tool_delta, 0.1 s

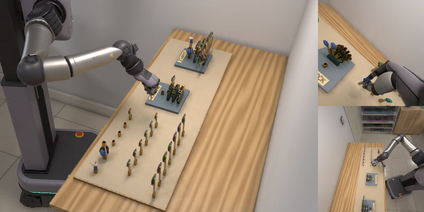R 21 880 1053, 6 99 14, 92 1 -40, 0, tips 12 30 104, 14 46 106, 6 38 53, -8 35 48. Base. Camera 1015, 4 67 74, 100 -6 0

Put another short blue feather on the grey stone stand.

R559516501500505500500t502512496i502489495m500500500r500500500 B500500500
